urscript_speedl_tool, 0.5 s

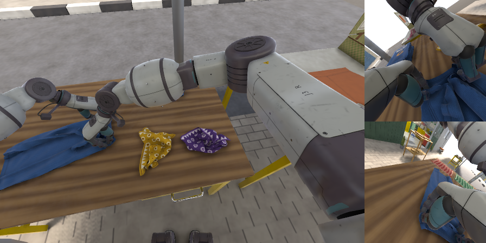R -342 585 285, 0 100 -1, -91 0 -42, 0, tips 22 51 150, 29 70 154, 6 68 152. L -405 586 410, -1 100 1, -91 0 -41, 0, tips 23 -52 151, 30 -71 154, 5 -69 153. Base. Head 0 56. Camera 1407, 0 83 56, 100 0 0

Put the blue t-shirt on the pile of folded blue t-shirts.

speedl(in_tool([-0.004, 0.026, -0.077, 0.00, 0.00, 0.00]), a=5) # right
rq_move(255) # right
set_thumb([0.000, 0.002, 0.000]) # right
set_index([0.000, -0.002, -0.001]) # right
set_middle([0.001, -0.005, 0.000]) # right
speedl(in_tool([-0.005, 0.027, -0.075, 0.00, 0.00, 0.00]), a=5) # left
rq_move(255) # left
set_thumb([0.000, 0.000, 0.000]) # left
set_index([0.001, 0.002, 0.000]) # left
set_middle([0.000, 0.000, 0.000]) # left
set_base([0.000, 0.000, 0.000])
set_head([0.00, 0.00])
